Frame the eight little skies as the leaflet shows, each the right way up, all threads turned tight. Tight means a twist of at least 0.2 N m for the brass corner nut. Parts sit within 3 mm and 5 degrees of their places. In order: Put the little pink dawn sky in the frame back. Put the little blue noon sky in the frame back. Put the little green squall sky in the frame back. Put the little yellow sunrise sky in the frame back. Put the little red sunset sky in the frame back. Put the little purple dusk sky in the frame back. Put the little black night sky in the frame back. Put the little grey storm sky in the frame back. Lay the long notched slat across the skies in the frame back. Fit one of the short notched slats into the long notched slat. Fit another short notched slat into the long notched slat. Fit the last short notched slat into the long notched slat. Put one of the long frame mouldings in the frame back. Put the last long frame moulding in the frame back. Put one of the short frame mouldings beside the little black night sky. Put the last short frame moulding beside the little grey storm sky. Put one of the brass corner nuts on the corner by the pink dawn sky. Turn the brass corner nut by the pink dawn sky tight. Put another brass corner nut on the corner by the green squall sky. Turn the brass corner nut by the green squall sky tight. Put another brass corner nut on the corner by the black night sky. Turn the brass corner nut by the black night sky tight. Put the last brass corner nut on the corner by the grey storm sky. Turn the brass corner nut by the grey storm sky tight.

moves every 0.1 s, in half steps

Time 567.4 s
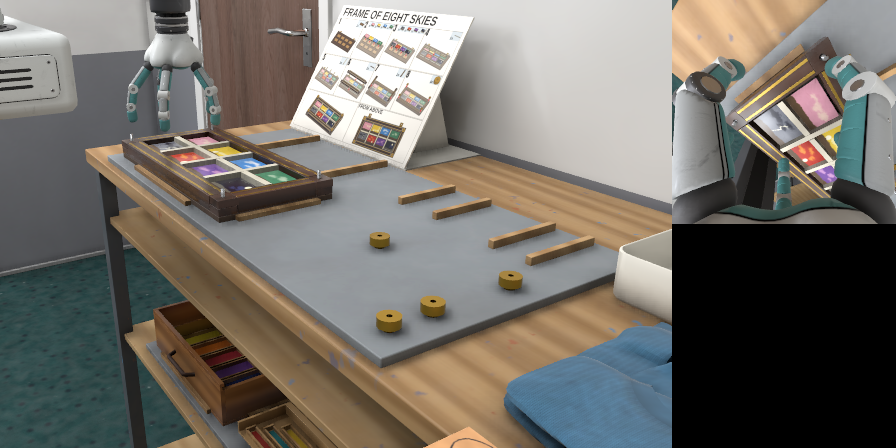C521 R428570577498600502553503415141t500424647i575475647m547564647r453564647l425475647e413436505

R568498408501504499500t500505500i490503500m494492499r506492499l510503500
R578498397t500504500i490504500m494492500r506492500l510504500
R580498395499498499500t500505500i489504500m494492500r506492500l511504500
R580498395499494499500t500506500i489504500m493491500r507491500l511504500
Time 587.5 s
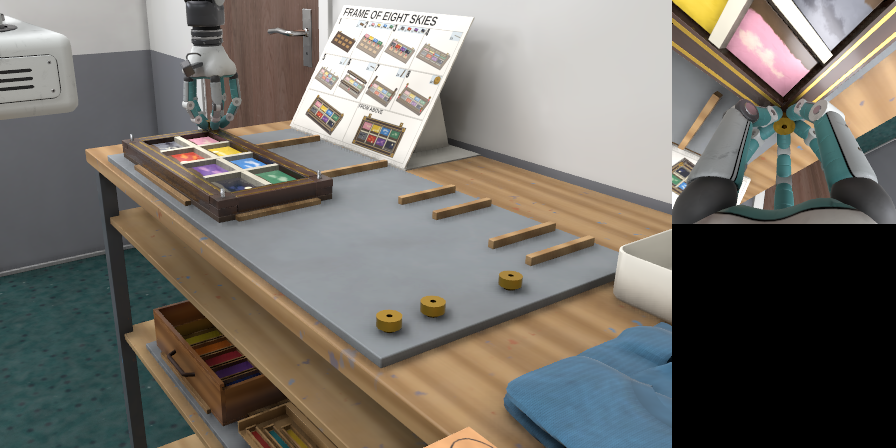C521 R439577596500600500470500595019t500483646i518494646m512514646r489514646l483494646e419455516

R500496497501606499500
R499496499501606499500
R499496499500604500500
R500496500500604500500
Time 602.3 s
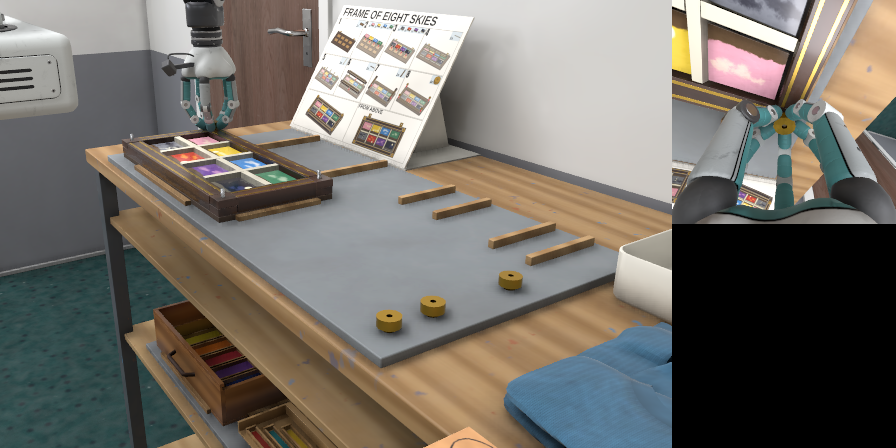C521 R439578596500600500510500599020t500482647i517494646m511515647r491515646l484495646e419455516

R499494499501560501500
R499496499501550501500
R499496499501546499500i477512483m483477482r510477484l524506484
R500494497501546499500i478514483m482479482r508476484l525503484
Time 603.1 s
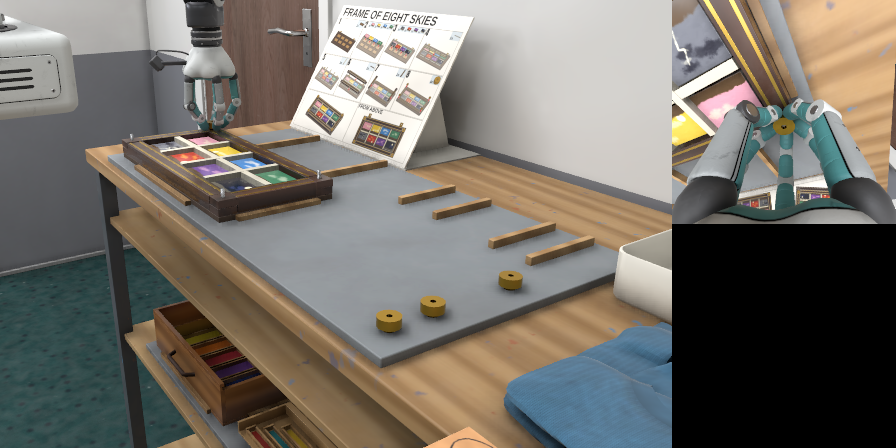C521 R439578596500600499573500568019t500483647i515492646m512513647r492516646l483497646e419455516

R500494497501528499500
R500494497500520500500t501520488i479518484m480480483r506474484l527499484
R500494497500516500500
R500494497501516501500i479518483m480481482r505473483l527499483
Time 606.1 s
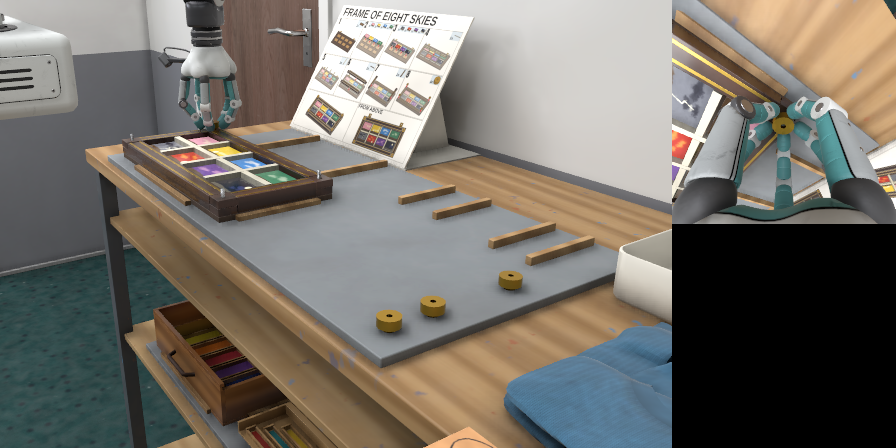C521 R439578596500600500596500528030t500477647i521493645m512519646r486519646l478492646e419455516

Rt500497500i504500501r498503501l498499500
Rr500500501
Ri500500501m501500501l501500501
Rt500501500
R500492497
R500488497
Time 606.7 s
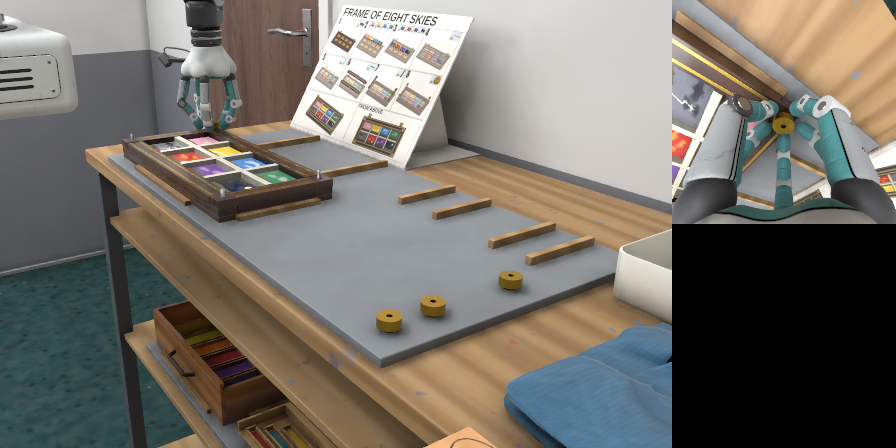C521 R439577597500600500596500528034t500475647i523492647m515520647r485520647l477492647e419455516

R498486496
R498488496
hold
hold
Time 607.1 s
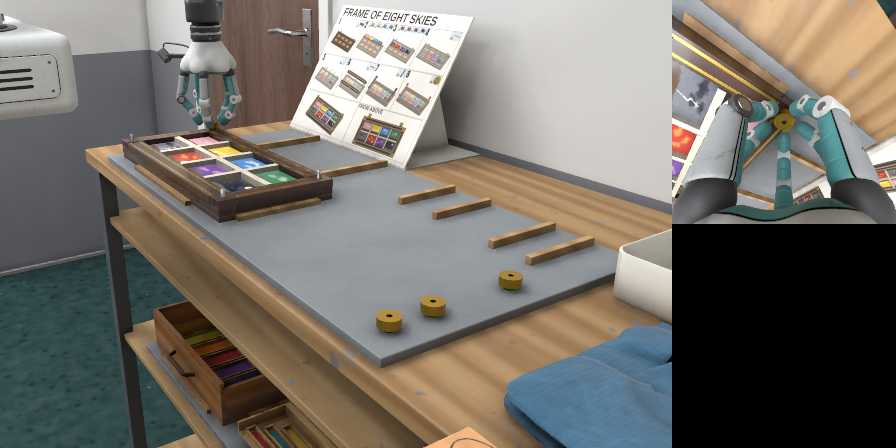C521 R439575596500600500596500528034t500476647i523492647m515520647r485520647l477492647e418454515

R500494497
R500486497t500499500i501500500l499500500
R501476496
R508472485500502500500
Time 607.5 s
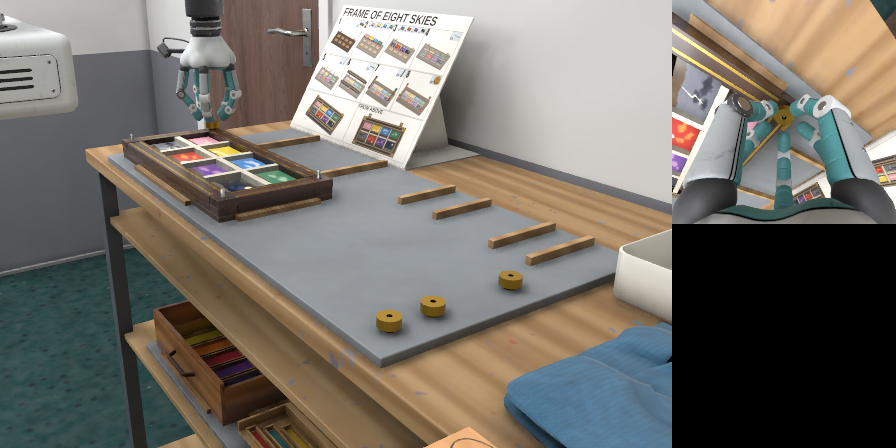C521 R439572596500600500596500528034t500475647i524492647m515520647r485520647l476492647e418452514

R517474470500504500500
R536484443500508500500
R553492418500512500500
R566496398500516500500
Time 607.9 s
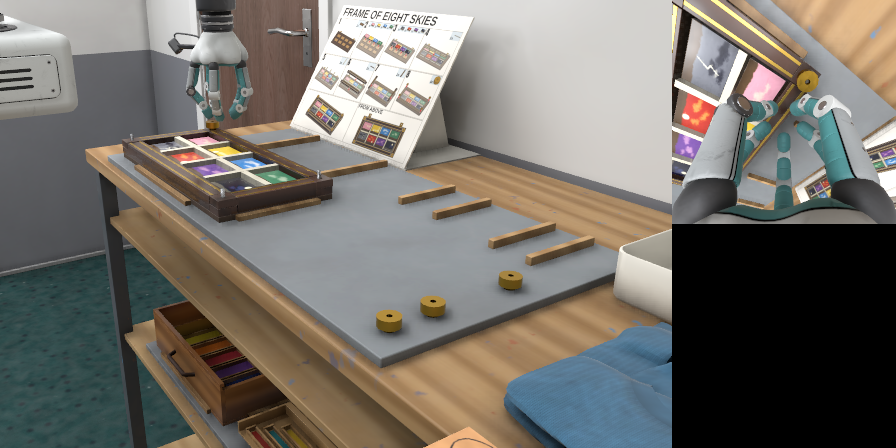C521 R448570583500600500598500521034t500475647i524492647m515520647r485520647l476492647e422444508

R570498391500516500500
R573498388500516500500
R572498389500516500500
R572498389500516500500
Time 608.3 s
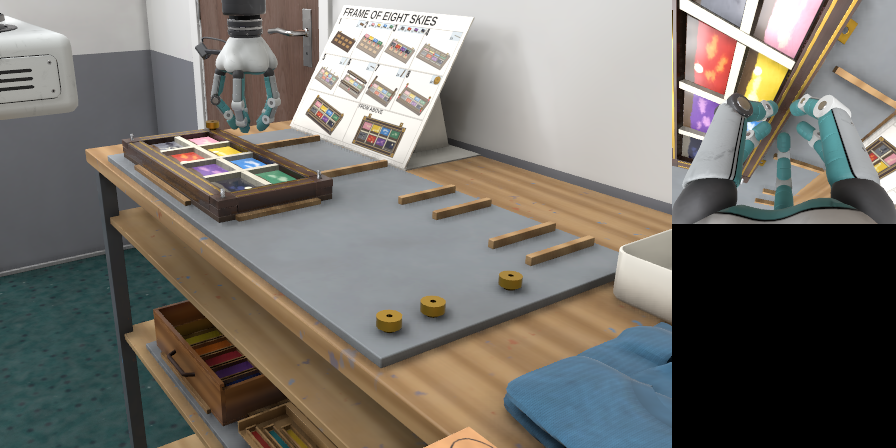C521 R464570559500600501600500509034t500475647i524492647m515520647r485520647l476492647e430434497

R573498388499516499500
R573498388499516499500
R572498389500514500500
R573498391500514500500
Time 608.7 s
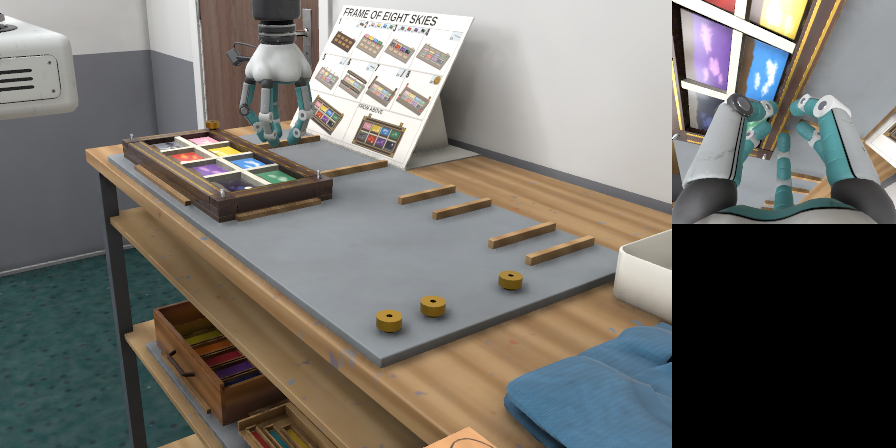C521 R480570535500600501600500498034t500475647i524492647m515520647r485520647l476492647e437429486

R574498389497514500500
R573498391499514499500
R572500389499514499500
R572498389499516499500
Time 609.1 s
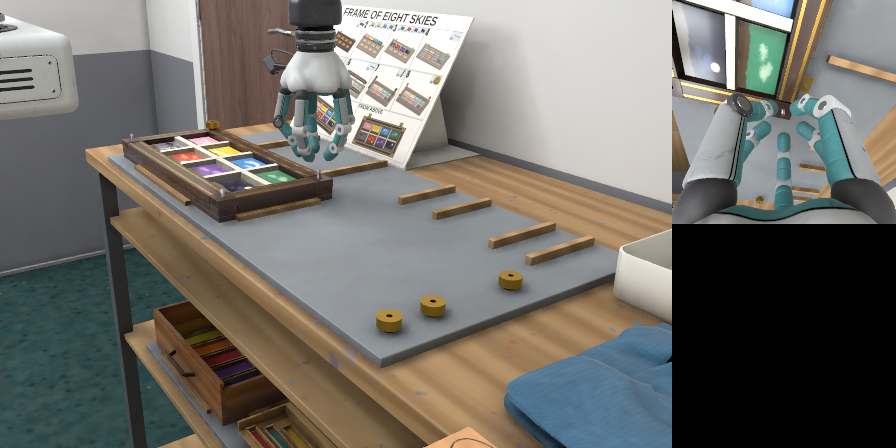C521 R496570511500600500599500487034t500475647i524492647m515520647r485520647l476492647e445426475

R572498389500516500500
R572498389500514500500
R574500389499514499500
R574498389499516499500
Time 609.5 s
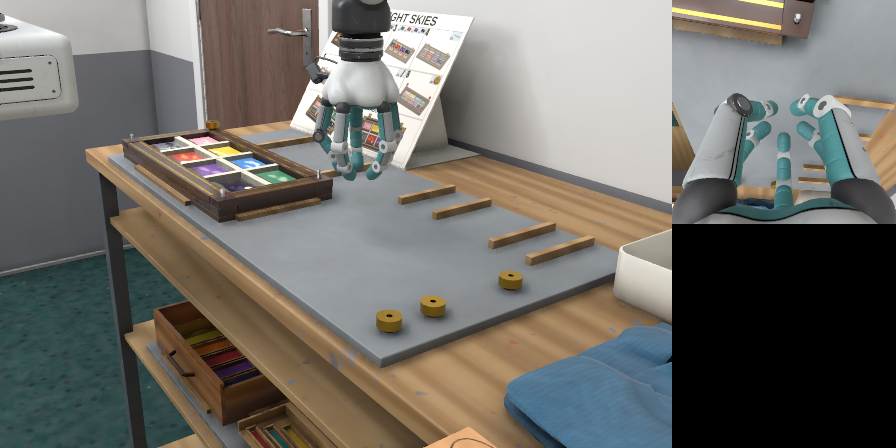C521 R512570487500600501597500476034t500475647i524492647m515520647r485520647l476492647e453427463

R572498389499518499500
R572498389499518499500
R573500391500518500500
R573500391500518500500
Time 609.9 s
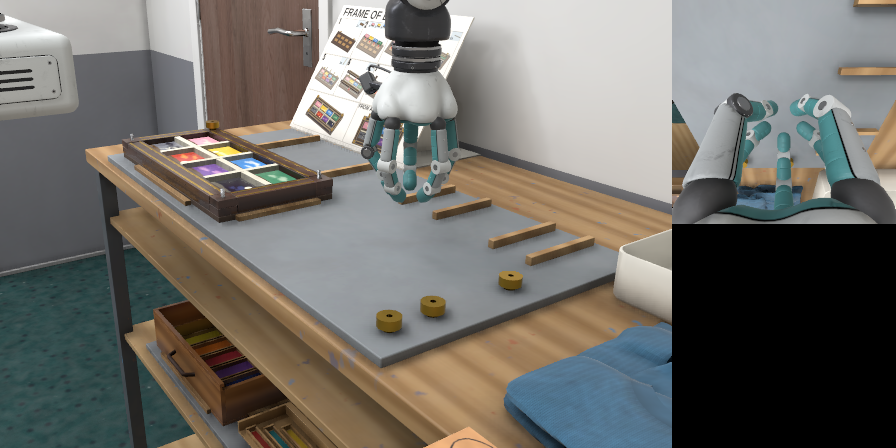C521 R528570464500600501593501463034t500475647i524492647m515520647r485520647l476492647e461430451

R572500389499518499500
R570506391499518499500
R570516394499518499500
R564534404499518499500
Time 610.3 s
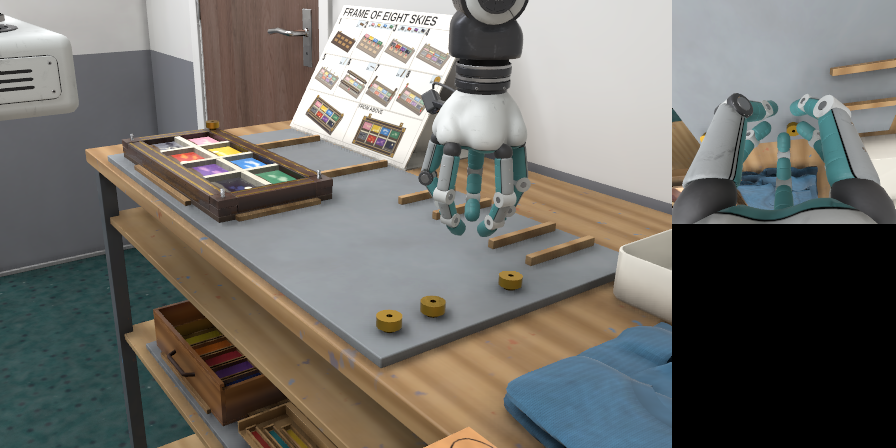C521 R543573440500600501587501450034t500475647i524492647m515520647r485520647l476492647e469438440

R552544420499514499500
R533538449499510499500
R514522475
R504508493
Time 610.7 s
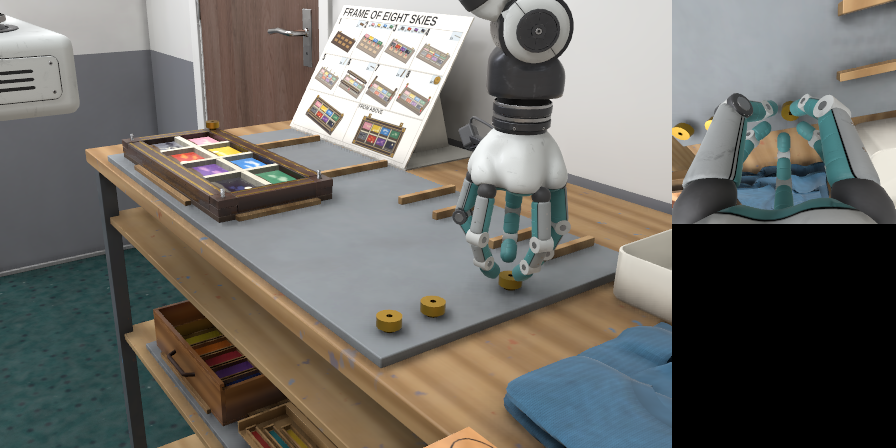C521 R550580430500600500584500445034t500475647i524492647m515520647r485520647l476492647e475447434

hold
hold
hold
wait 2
R496498504
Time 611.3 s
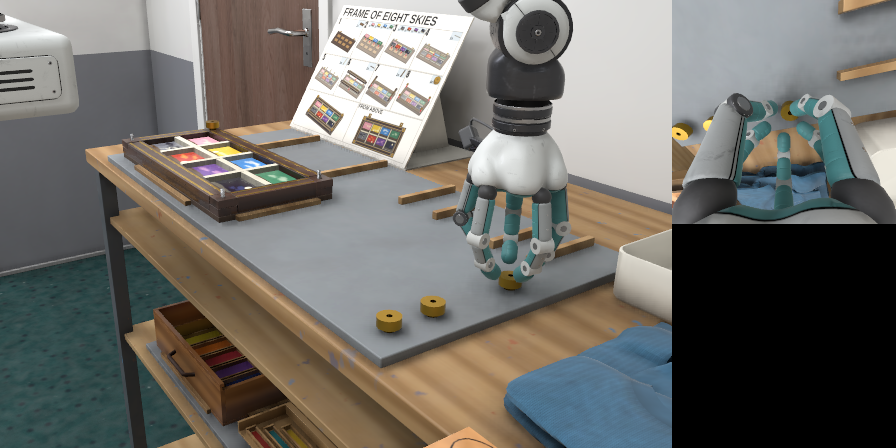C521 R550580430500600500584500445034t500475647i524492647m515520647r485520647l476492647e475448434

hold
hold
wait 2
R503500503
R506502505
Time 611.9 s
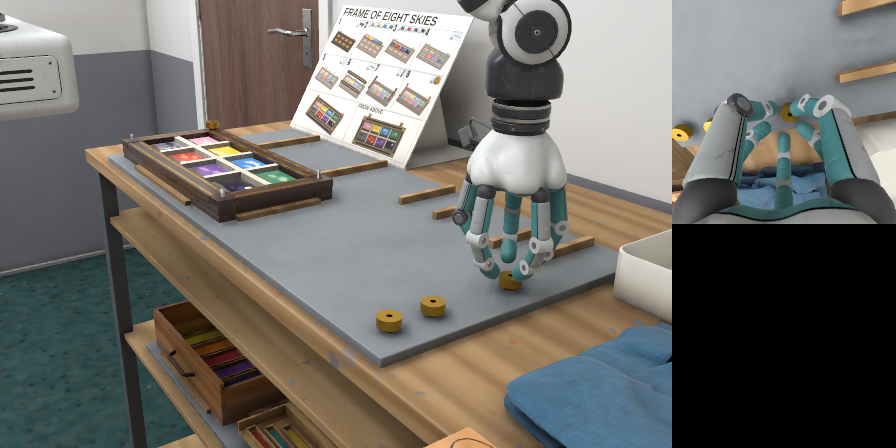C521 R550580431500600500584500445034t500475647i524492647m515520647r485520647l476492647e475448434

R506504508
R505504507
R503506503500498500500
R499508499
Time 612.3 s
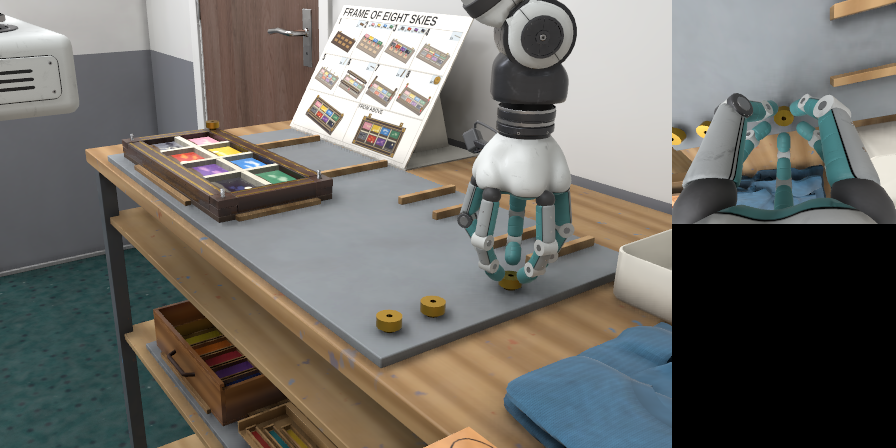C521 R551582432500600500584500446034t500475647i524492647m515520647r485520647l476492647e477450435

R496510499
R497510500
R499510501
R499508501
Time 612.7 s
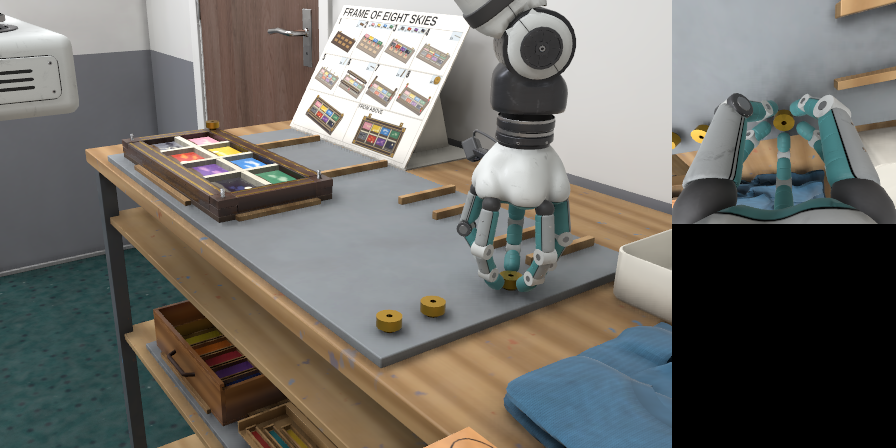C521 R551584432500600500584500446034t500475647i524492647m515520647r485520647l476492647e477451435

R497506500
hold
hold
Rt500501500i498500500m499498500r501499500l502501500
Rt500505500i495501500m496495500r503496500l506502500
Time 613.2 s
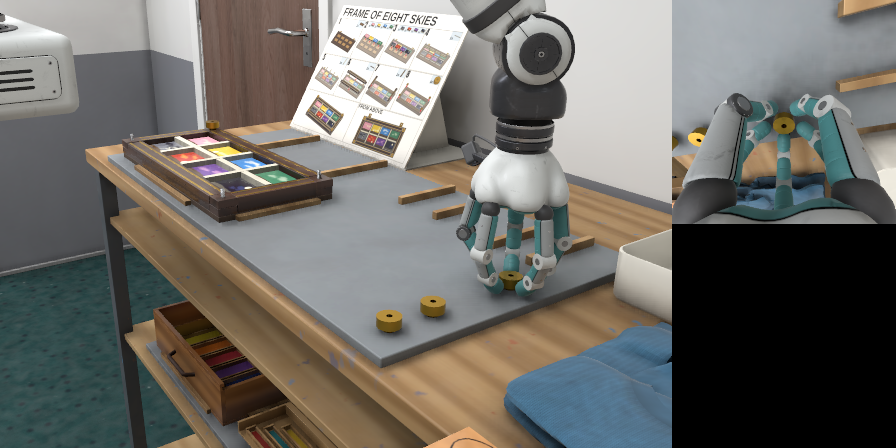C521 R551586432500600500584500446034t500475647i524492647m515520647r485520647l476492647e478452435

hold
Rt500505500i495502500m496495499r503496500l506502499
Rt500505500i495502500m496495499r503496500l506502499
Rt500505500i495502500m499499499r503496500l501501499
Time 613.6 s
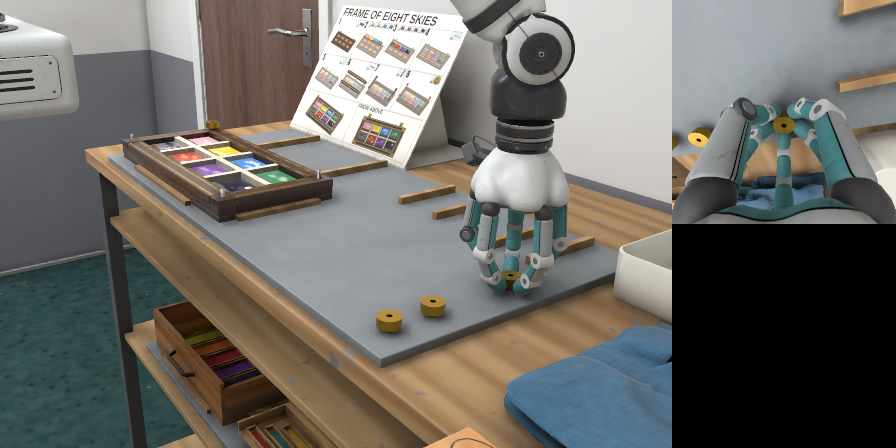C521 R551585432500600500584500446023t500480647i519493647m511516647r488516647l481494647e478452435

Rt500501500i498501499m499498499r501499499l502501499
Rt500504498i493502496m495493496r504494496l508503496
Rt500507495i488504493m492488493r508490493l514504493
Rt500509494i485505491m490487491r509488491l516505491
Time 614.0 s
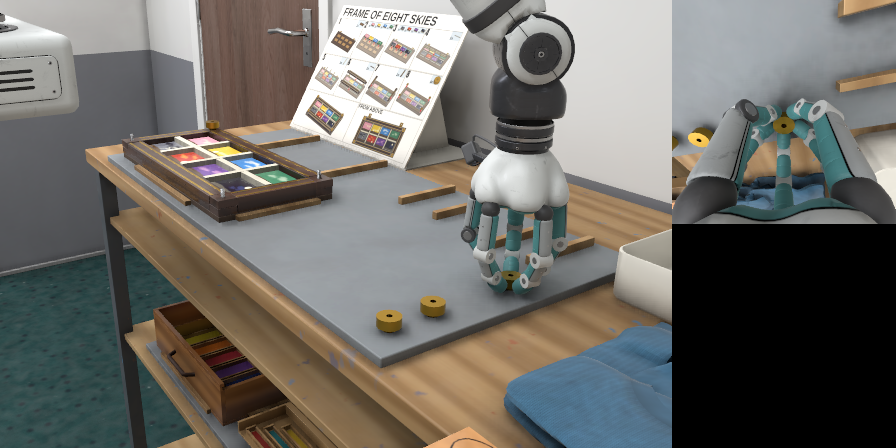C521 R551586432500600500584500446021t500482647i518494647m511515647r489515647l482494647e478452435

R499498499i486505492r509489492
Rm491488492
hold
Rr508490494
hold
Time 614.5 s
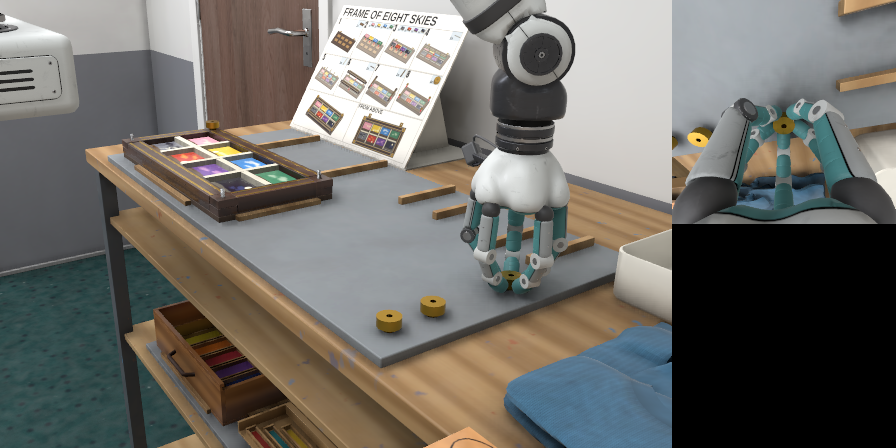C521 R551586432500600500584500446020t500482646i518494647m511514646r489514646l482494647e478452435

hold
R497490503500496500500t500508496r509490493l514504492
R493478507500486500500
R485456516500464500500
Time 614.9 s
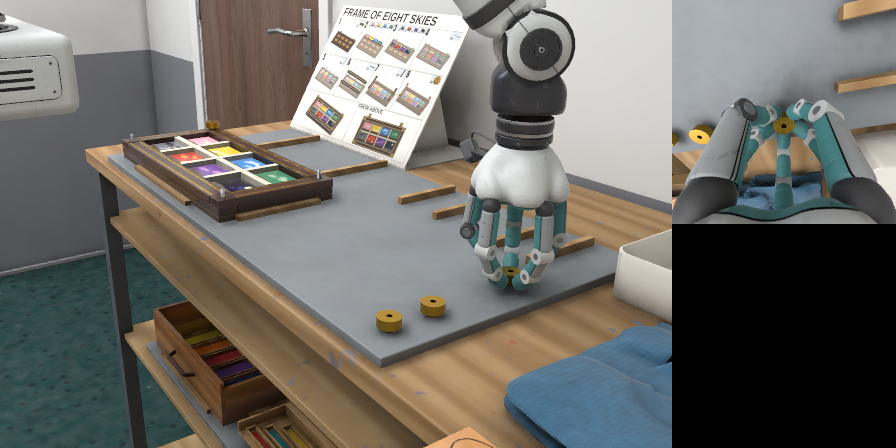C521 R551584433500600500587500450020t500482646i518494647m511514646r489515646l482494647e477451435

R477434528500442500500
R467432545500422500500
R456444560500408500500
R449468570500402500500
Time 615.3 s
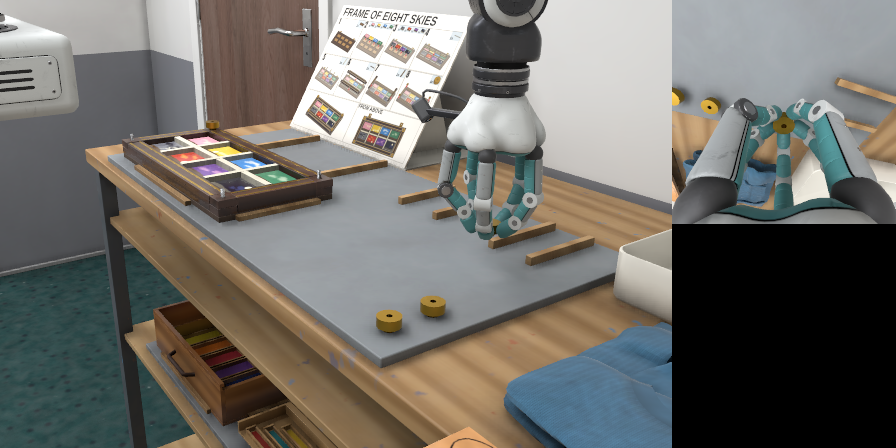C521 R545571442500600500600500503020t500482646i518494647m511514646r489514646l482494647e470439440

R447486573501400501500
R445496575500398503500
R445498575500396500500i486504492m491489492l515503492
R444498576500396500500
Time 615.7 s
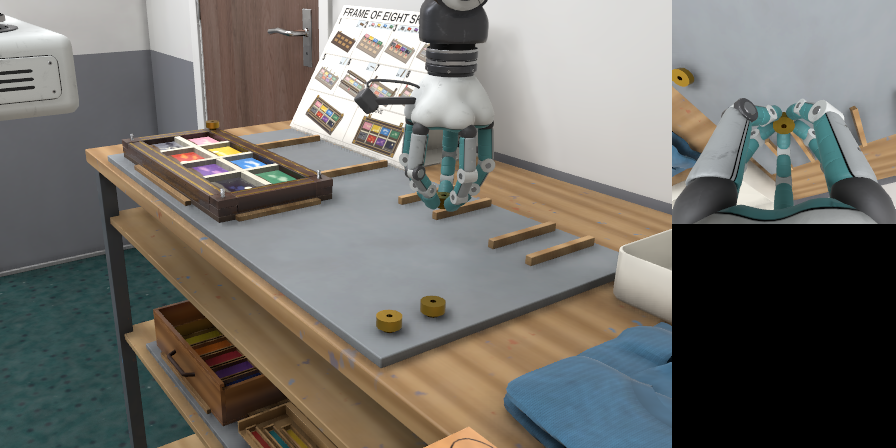C521 R533570458500600500570500571020t500482646i518494647m511514646r489514646l482494647e464433448

R444498576501396501500
R447498576501396501500
R445498575500396500500
R445496575500396500500
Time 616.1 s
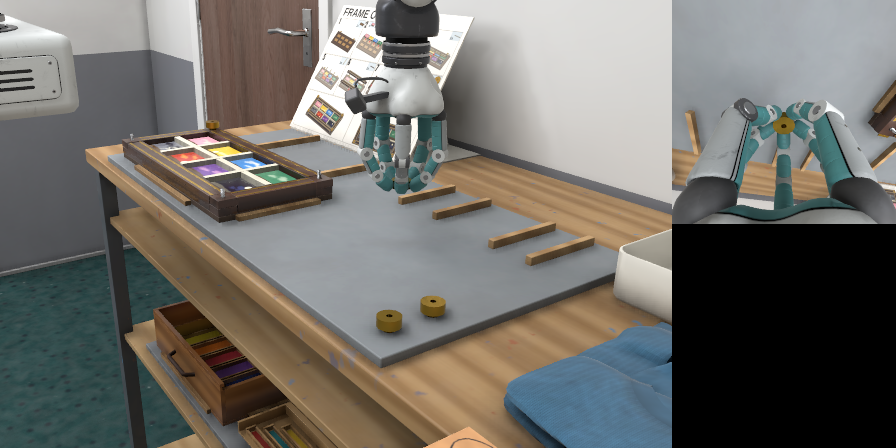C521 R522570475500600499500501600020t500482646i518494646m510514646r489514646l482494647e459429456

R445498575501394501500
R447498573501394501500
R445498575501394501500
R445498575503392500500
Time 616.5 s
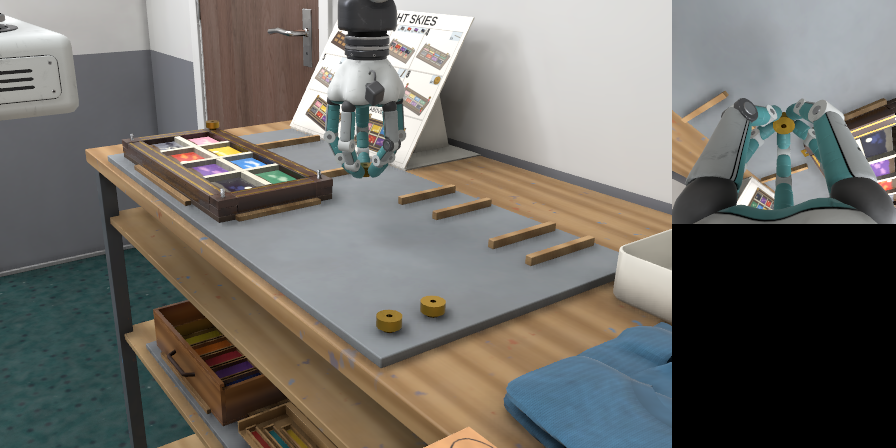C521 R510569492500600499429500570020t500482646i518494646m510514646r489514646l482494647e453427464

R447498573503392500500
R449496570501394501500
R452498564500398500500
R461500551501408501500
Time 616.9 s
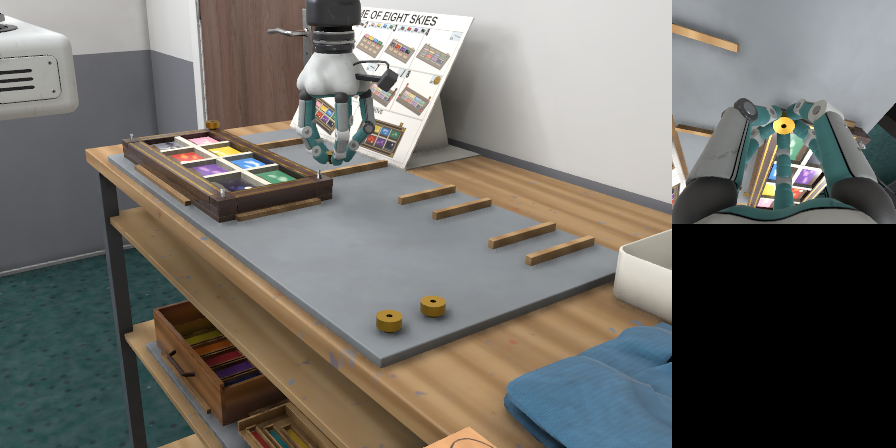C521 R499570508500600499400500498020t500482646i518494646m510514646r489514646l482494647e448426472

R472504537501422501500
R484508521501446501500
R492512509503472500500
R497510500501490499500
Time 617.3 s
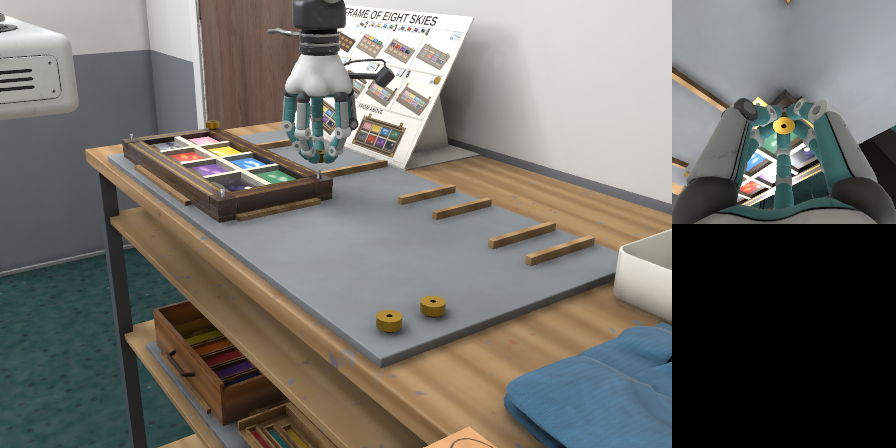C521 R495571514500600500410500457020t500482646i518494646m510514646r489514646l482494647e447428475

hold
hold
R500496497501500501500
hold
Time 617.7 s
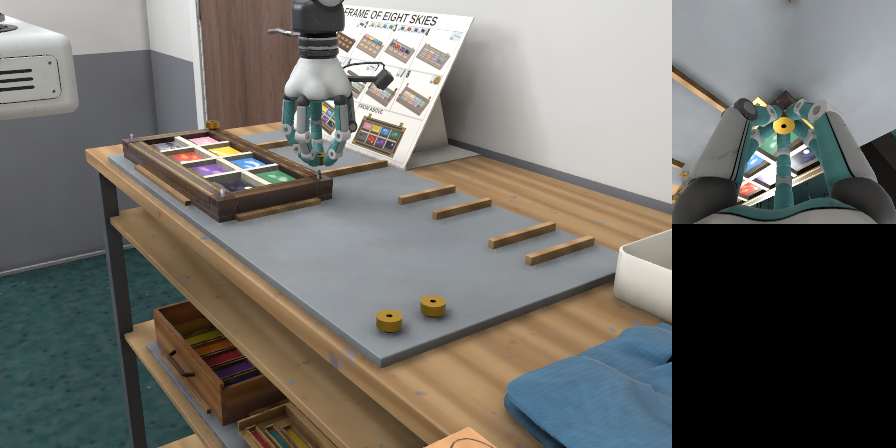C521 R495572514500600500410500456020t500482646i518494646m510514646r489514646l482494647e447428475

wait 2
Rm491490493r510491493l515503492
R501498496
R501500493
hold
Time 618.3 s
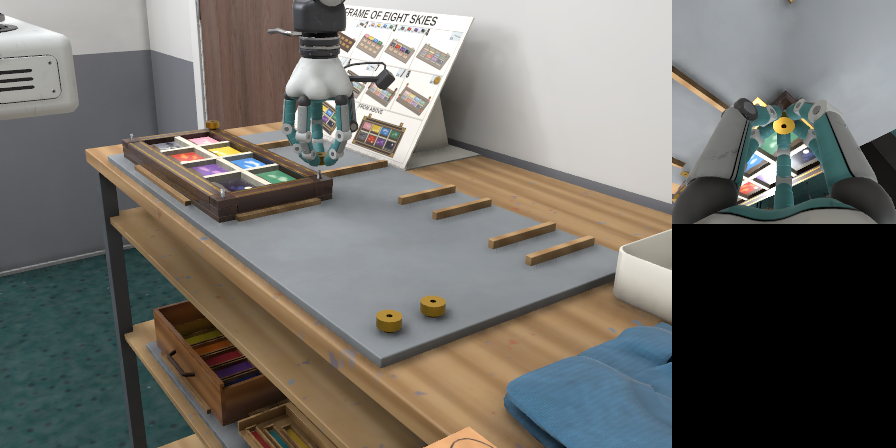C521 R495572513500600500410500456020t500482646i518494646m510514646r489515646l482494647e447428475

hold
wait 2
R499500499
R499502499
R500504497
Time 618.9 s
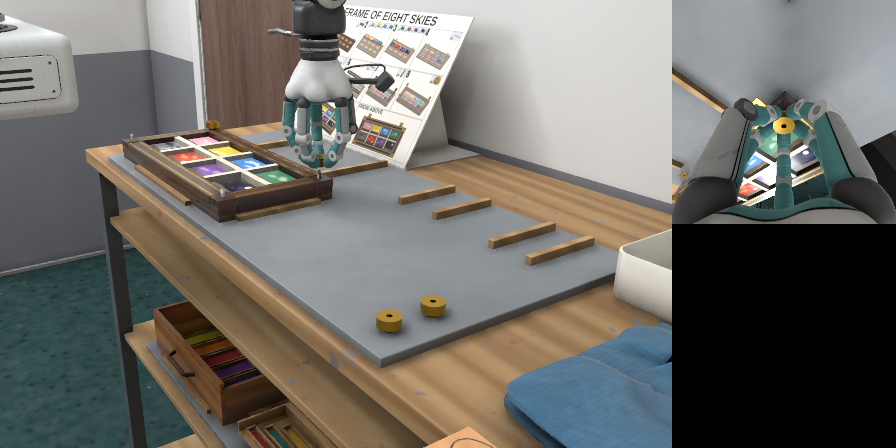C521 R495573513500600500410500456020t500482646i518494646m510514646r489515646l482494647e447428475

R500506497
R500508497
R500510497
R498510496
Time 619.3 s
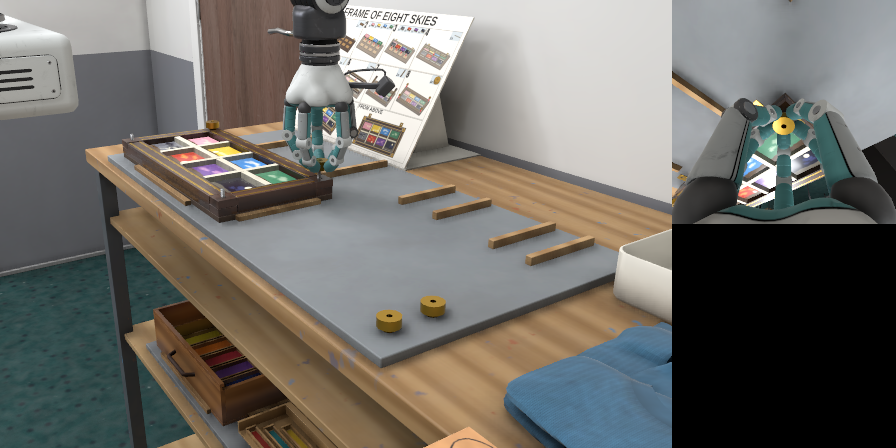C521 R495575513500600500410500456020t500482646i518494646m510514646r489514646l482494646e448429476

R500498497
hold
hold
hold
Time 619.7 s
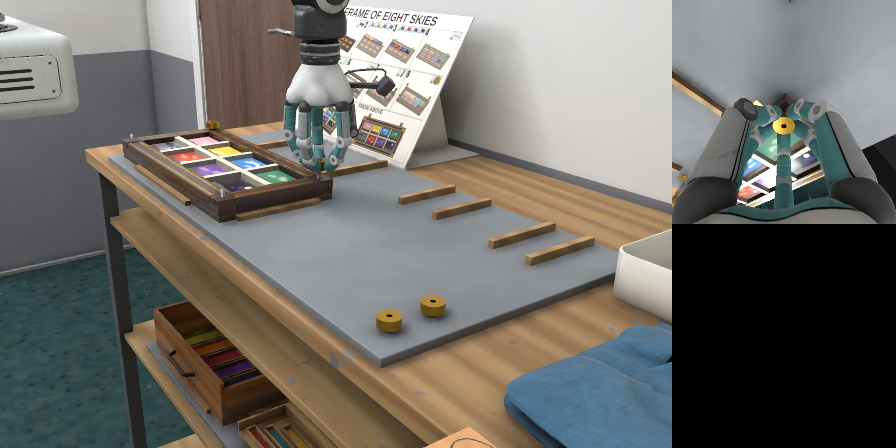C521 R495574513500600500410500456020t500482646i518494646m510514646r489514646l482494646e448429476

hold
hold
R497492497
R497486497
R498488496
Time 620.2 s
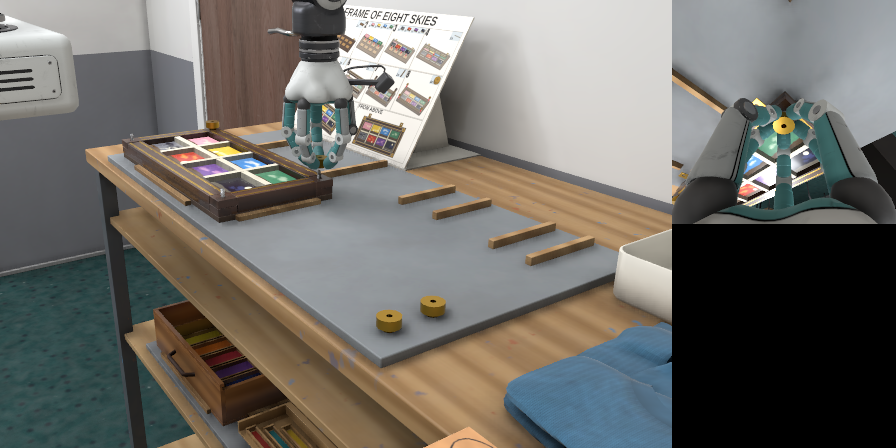C521 R495573513500600500410500456020t500482646i518494646m510514646r489514646l482494647e447428476

hold
hold
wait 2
R500500497
R500504497
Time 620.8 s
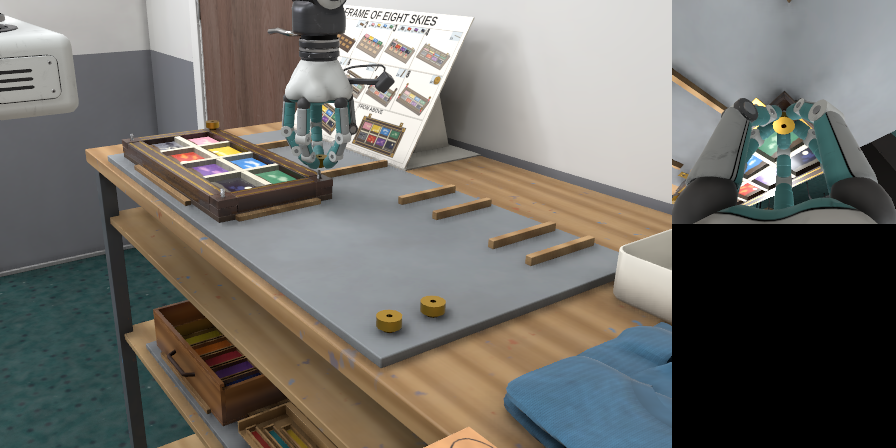C521 R495573513500600500410500456020t500482646i518494646m510514646r489514646l482494647e447428475

R500506497
R500506497
R499508499
R499508499
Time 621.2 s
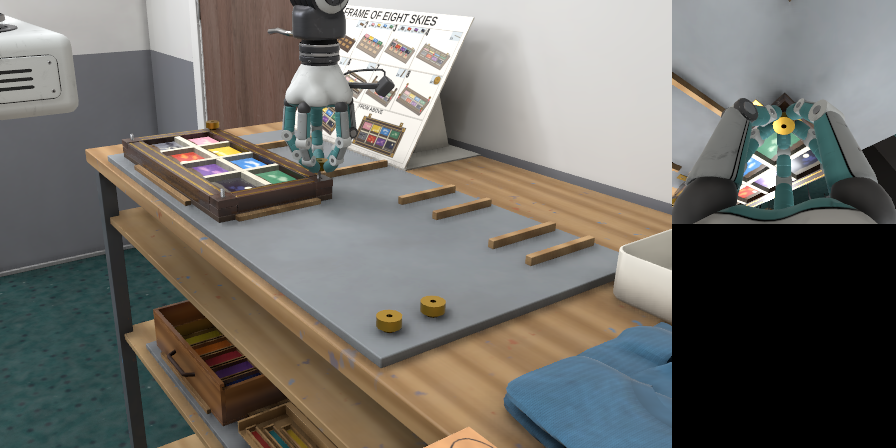C521 R495575513500600500410500456020t500482646i518494646m510514646r489514646l483494646e448429476

R500510497
R500498497
hold
hold
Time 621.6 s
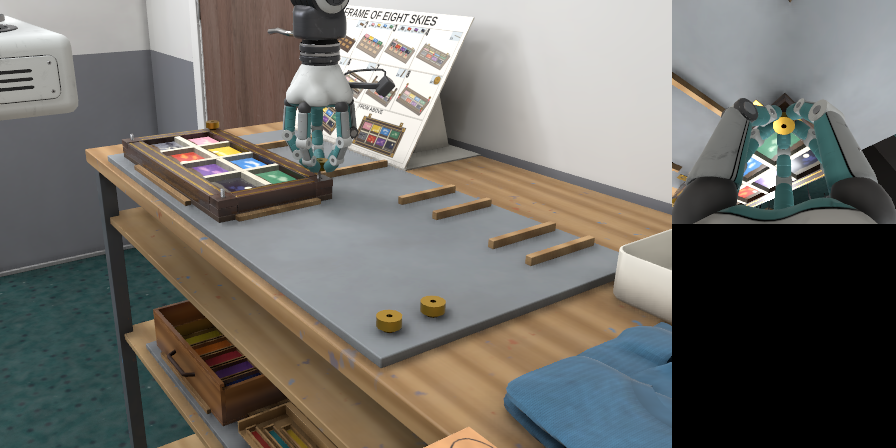C521 R495574513500600500410500456020t500482646i518494646m511514646r489514646l483494646e448429476

hold
hold
hold
R497492497
R498486496
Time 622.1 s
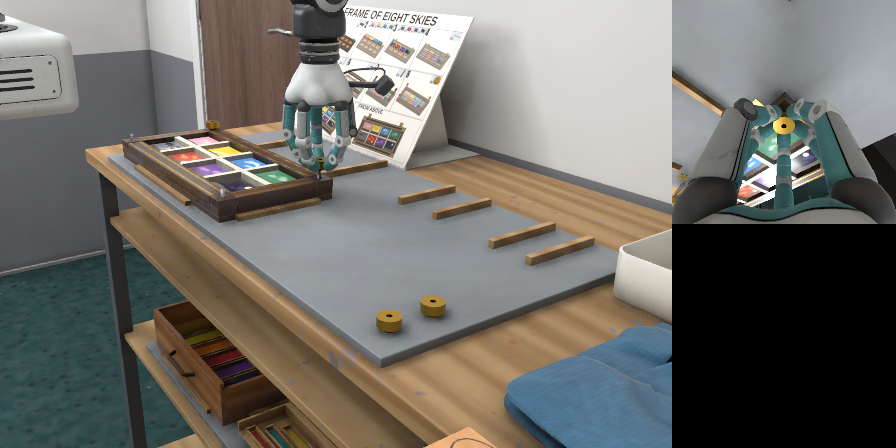C521 R495574513500600500410500456020t500482646i518494646m511514646r489514646l483494646e448429476

R500488497
hold
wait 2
R500500497
R500502497
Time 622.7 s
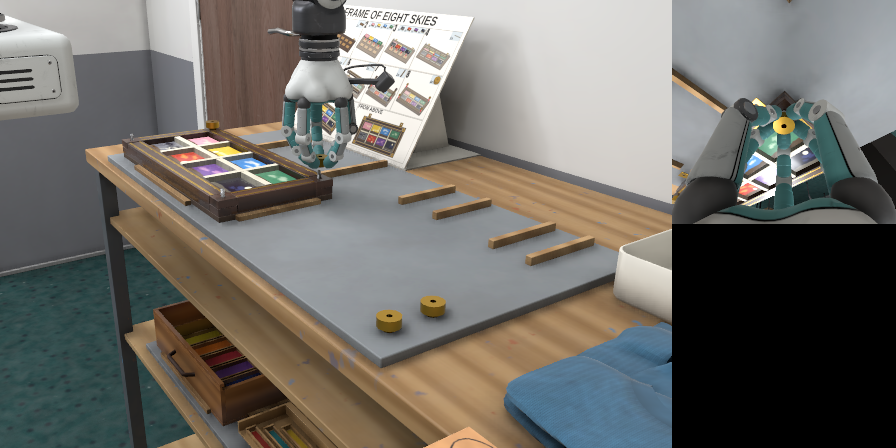C521 R495573513500600500410500456020t500482646i518494646m511514646r489514646l483494646e447428475

R499504499
R499506499
R500508497
R500508497
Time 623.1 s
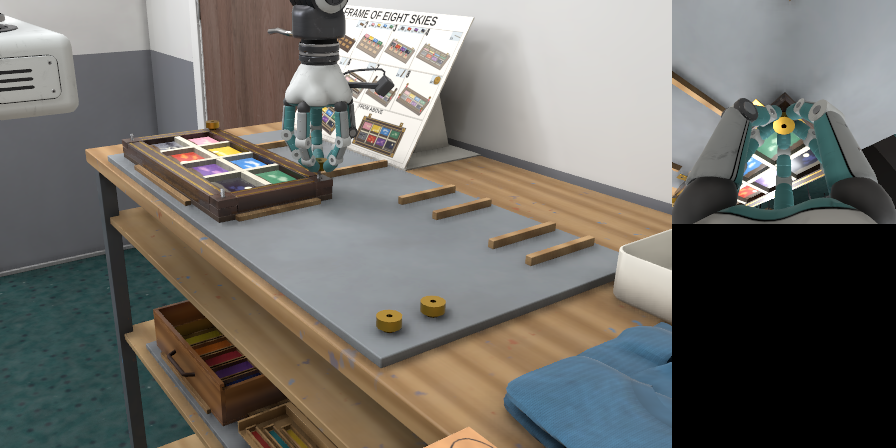C521 R495574513500600500410500456020t500482646i518494646m510514646r489514646l483494646e448429476

R500510497
R500498497m491489493r509492494l515502492
hold
hold
